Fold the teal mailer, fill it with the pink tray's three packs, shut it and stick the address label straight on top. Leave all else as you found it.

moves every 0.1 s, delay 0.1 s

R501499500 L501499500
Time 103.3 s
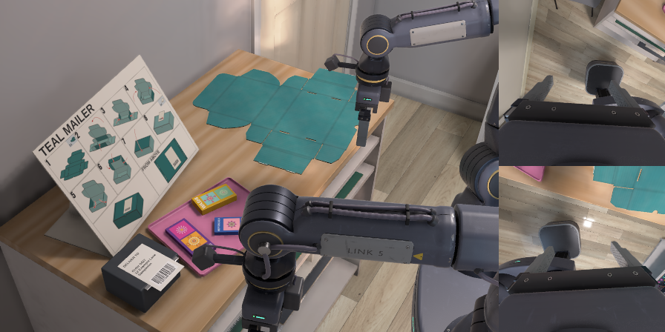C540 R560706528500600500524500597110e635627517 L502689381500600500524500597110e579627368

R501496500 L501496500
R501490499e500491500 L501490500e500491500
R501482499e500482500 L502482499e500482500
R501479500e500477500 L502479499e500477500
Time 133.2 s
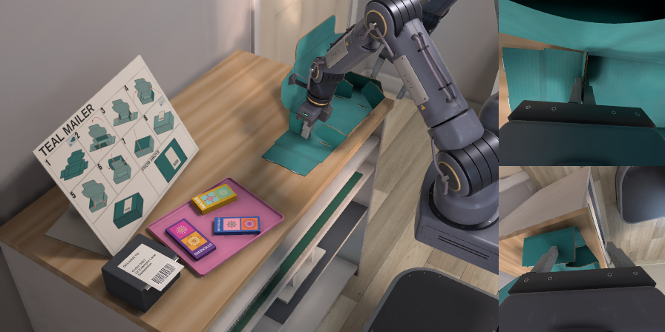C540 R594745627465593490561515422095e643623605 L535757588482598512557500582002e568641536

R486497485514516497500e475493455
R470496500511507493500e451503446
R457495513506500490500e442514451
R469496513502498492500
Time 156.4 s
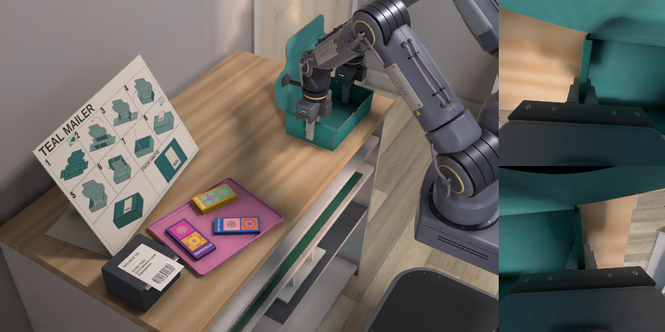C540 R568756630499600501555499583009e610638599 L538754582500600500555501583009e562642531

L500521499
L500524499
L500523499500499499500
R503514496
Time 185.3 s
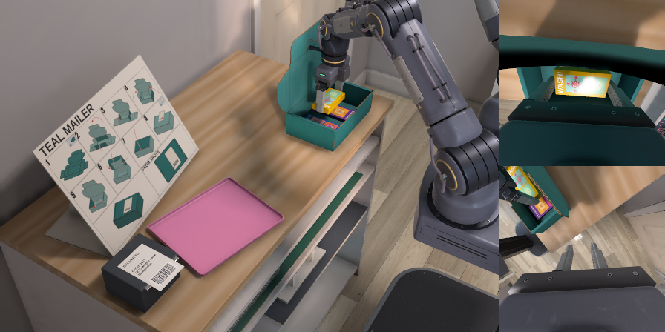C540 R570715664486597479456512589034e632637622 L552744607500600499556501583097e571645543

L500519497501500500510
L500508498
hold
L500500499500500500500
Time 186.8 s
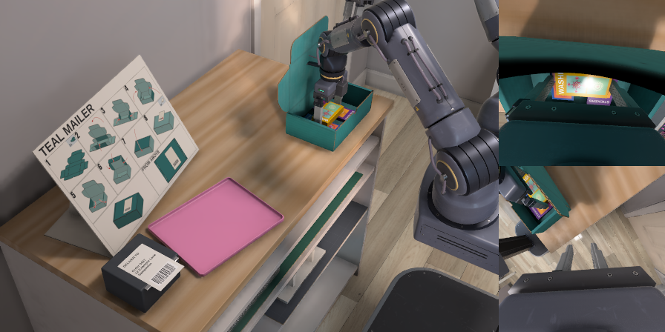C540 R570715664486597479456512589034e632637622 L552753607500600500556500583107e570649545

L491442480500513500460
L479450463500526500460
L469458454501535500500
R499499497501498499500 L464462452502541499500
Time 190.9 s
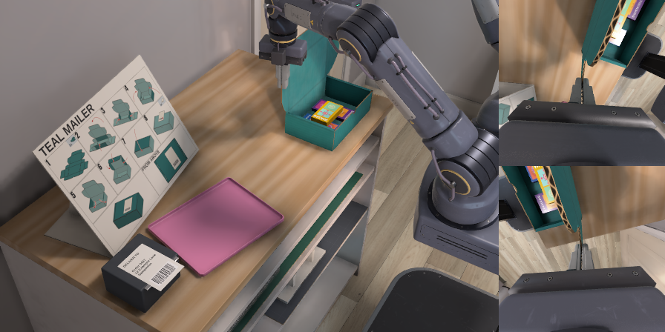C540 R560714647501600497433502574002e624633610 L518714583503600500596498471002e554639516

R502499484501545500500 L516499504500456501500
R499499483501545500500 L515499507500456501500
R496499483501545500500 L514499510500456501500
R494500481501548502500 L515500512502454502500
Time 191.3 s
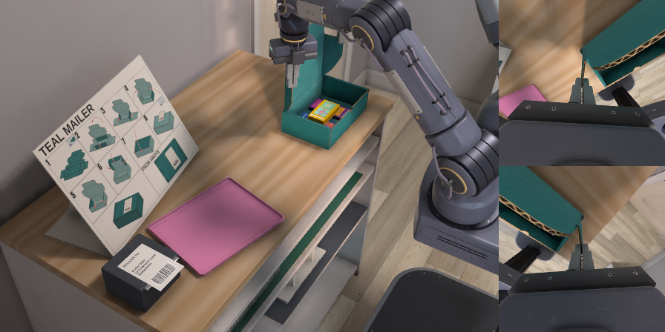C540 R561714641499600499492501600002e625629603 L524714585500600501594500533002e560635517

R493502479502550506500 L517502513505452504500
R498507479506542513500e510485471 L518507508510459510500
R508513484511520521500e528479474 L517513498515479518500
R514517488514505524500 L516517491516494523500
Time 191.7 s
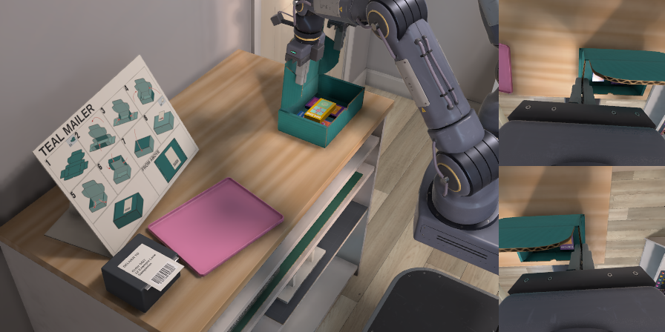C540 R559715634491599507556500583002e626625592 L530715590490599506555500584002e569630520

R514519491515500523500 L514519490516499523500
R511519494513499520500 L510519492514500521500
R510518495512499517500 L509518493512501518500
R509512496509499513500 L508512494508501513518
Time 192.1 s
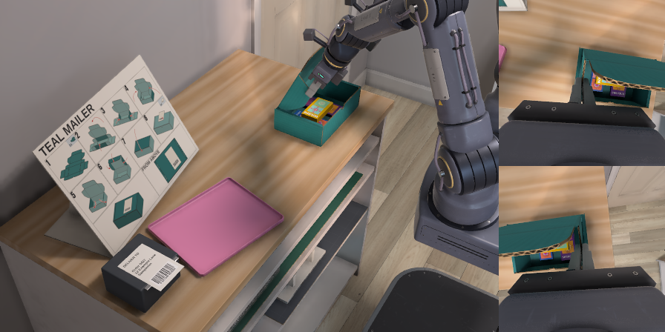C540 R564723630459587527558502581002e637618586 L535723587459588526551498586002e585622517

R505505497 L505505496503501506500
R501501499 L501501499501500502500
R500500499500500500500
hold
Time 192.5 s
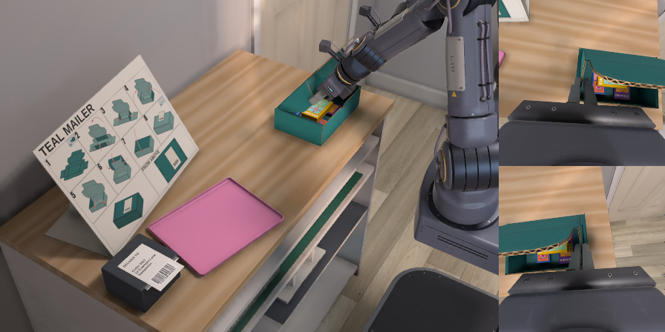C540 R566726629450580533557502582002e636618583 L537726585450580533553498585013e598621523

hold
L506504494498501499500
L515513486495503498500
R501500499501500501500 L510512476495505494500
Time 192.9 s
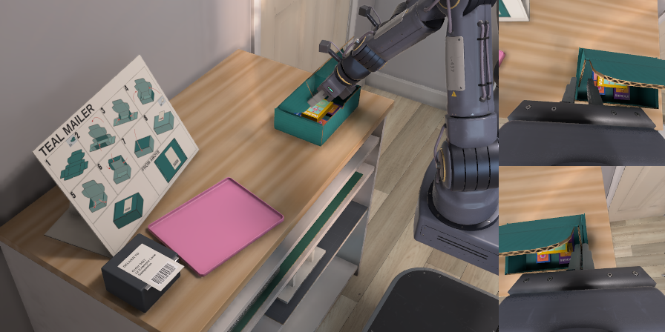C540 R566726629450580533557502582002e636618583 L538727585450580533553499585020e598621523

R502502499502499502500 L491501467497506490500e454492458
R501504498503498503500 L473488463498506487540e440494439
R502507497505499506500 L468479472495509487540e446501441
R504510496506500510500 L469473483492512488540e458507455
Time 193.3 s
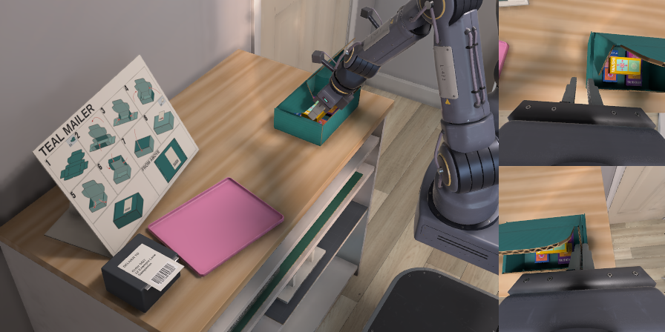C540 R566727629447578534556501583002e635618582 L536728573463588531559496581020e584619509

R505513497507500512500 L473472498488516489540
R506516497509500514500 L475474515483520490540
R505516498509500514500 L488486532480523490540
R504514498508500512500 L504501543478524490540
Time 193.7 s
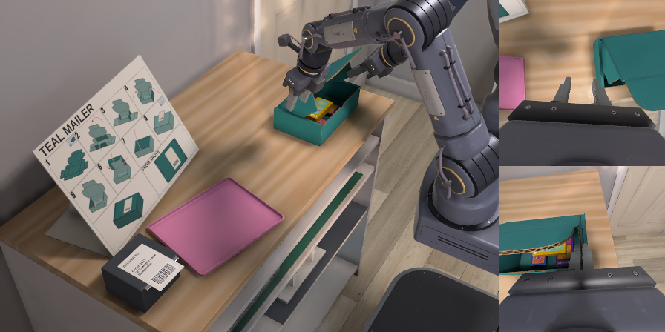C540 R568733627436564542556501583002e625623580 L524717572484596522575497566047e569624500

R503509499505500509500 L514511537483519492540
R502504499 L516514520492509496540
L512510505498502499540
L507505499500500501532
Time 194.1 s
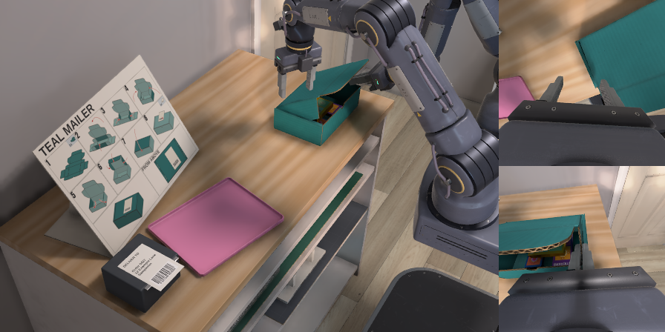C540 R569737627428551547556501583002e612631580 L527720586499600501589500545078e562635519

L502501499
R500500499
hold
hold
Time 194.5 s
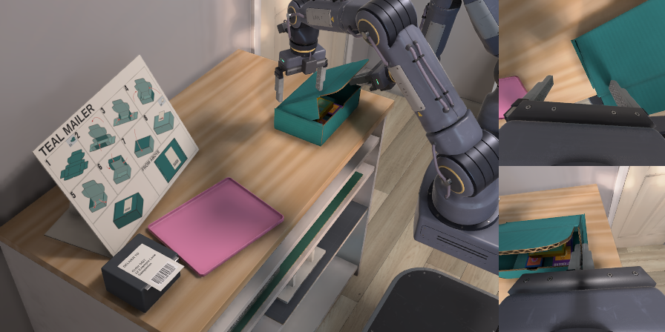C540 R569737627429552547556501583002e612631580 L528721586499600501589501545110e562634520

hold
R500499499500500500518
hold
hold
hold
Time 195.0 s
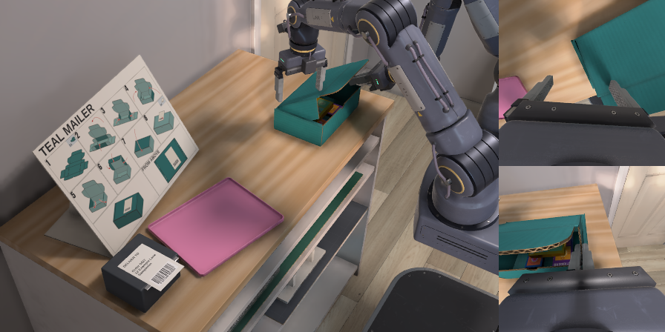C540 R569737627429552547556501583002e612631580 L528721586498600501589501545110e562634520

hold
hold
R507497496499500498500
R517492489497499494500
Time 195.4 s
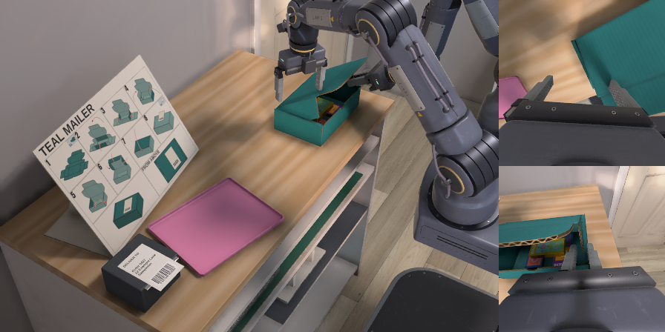C540 R569737627429552547556501583020e612631580 L528721586499600501589501545110e562634520

R526490478493499487540 L502504498
R529494465488500480540 L505509496
R526498453484500475530 L507516495
R519498446482500474500 L509523494500501500500
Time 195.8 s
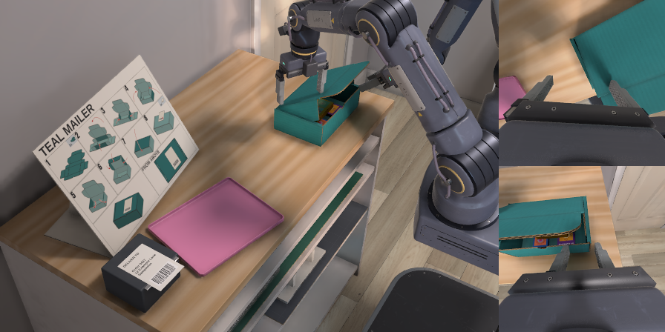C540 R579734616442571539555500583056e629620575 L529724585499600501589501545110e562634520

R507496444481500473500 L509528494
R491493447482500473500 L507531494
R479494461484500476500e480507491 L504527496
R474499484488500481500e466510509 L502516498
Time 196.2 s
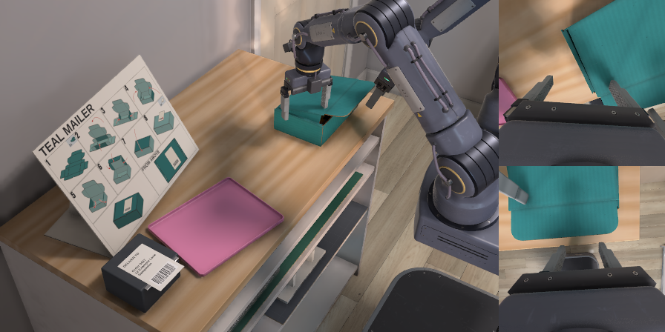C540 R580733594474595517555500584064e641616562 L533735583499600501589500545110e561636521

R478509502492500488500e463513515
R488520505496500495500 L501500500
R496522501 L502494508502501500500
R500513500 L503484524506504498500
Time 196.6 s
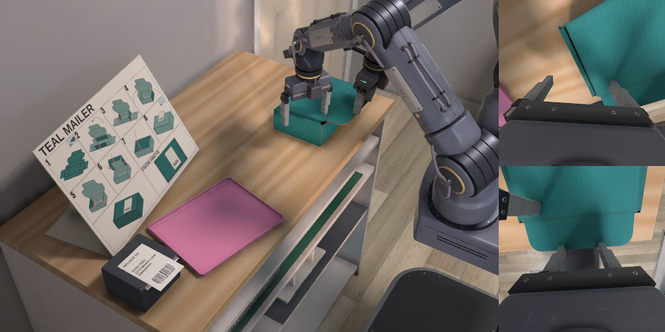C540 R572738594488599508555500583064e627621565 L533738583499600501590500544110e560637522

L502478543511507497500
R500499500500500500500 L499484558514510496500
L500497569515513495500
L505513572515514494500
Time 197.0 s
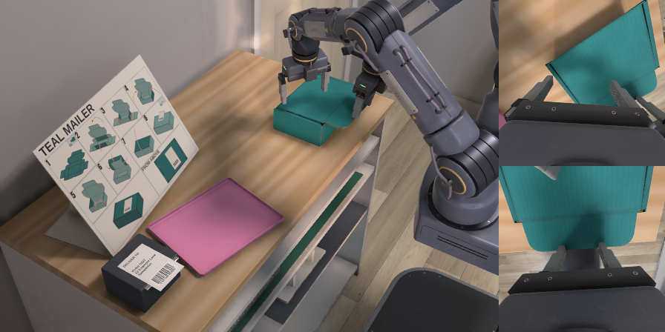C540 R572740594488599508555500584064e625622566 L533731603505598517594489533110e558641525

R501500500 L510522558512512496500
L513524525507506498500
L512518502
L507509495
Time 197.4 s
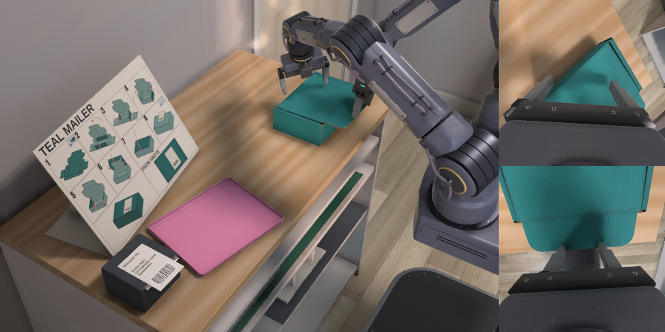C540 R572740594488599508555500584064e625622566 L536740621514595529597481518110e553656536

hold
L500500499
hold
hold
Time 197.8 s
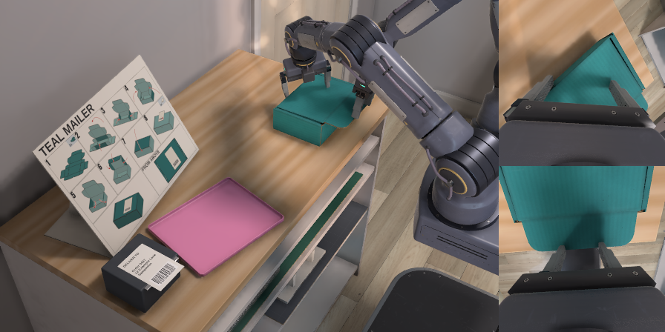C540 R572740594488599508555500584064e625622566 L537741621514595529597481518110e553655535

hold
L501499500
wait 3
R498511500502501502500 L501501499498501502500
R496524500503501505500 L501501498496501503500
R496535500504500506500 L502501498497501502500
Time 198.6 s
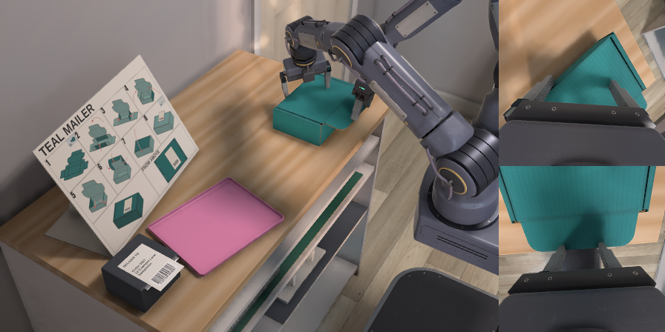C540 R571743594486599509556500583064e624623566 L537742621512595527597483517110e553655536

R498536501504500506500 L502500499500500500500
R499523500504500506500 L501499499506499496500
R497502502504500507500 L502496499512498491500
R491482505504500508500 L502491500515495486500
